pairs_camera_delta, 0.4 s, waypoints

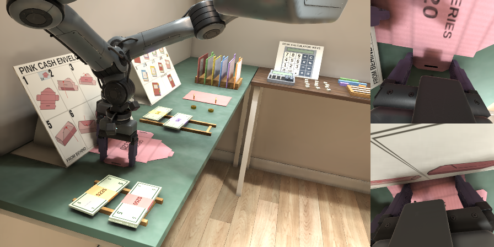R -252 39 1111, -15 91 38, 29 -33 90, 94. L -199 103 985, -10 92 37, 97 18 -18, 79. Base. Camera 489, 9 -93 -37

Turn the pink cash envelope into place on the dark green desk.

R: position x=-8 y=-1 z=+3 rotation rx=-0.1 ry=-0.5 rz=+0.3 | L: position x=+19 y=+5 z=-6 rotation rx=-0.3 ry=+0.8 rz=-0.4 grip=-10 | base forward=+0 left=+0 turn_left=+0.0
